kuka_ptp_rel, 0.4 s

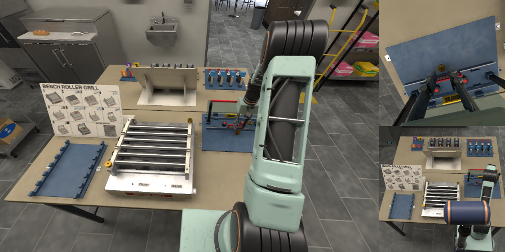R joints 6 45 -9 94 10 42 -20, 553 -114 74, 0 1 -100, 0 100 1, 34. Torso joints 441. Base. Head 3 50. Camera -3 139 715, 64 3 -76, 5 -100 0

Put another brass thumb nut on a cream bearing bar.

PTP_REL {A1 0.66, A2 4.37, A3 0.88, A4 -0.19, A5 0.55, A6 -4.24, A7 -0.51}
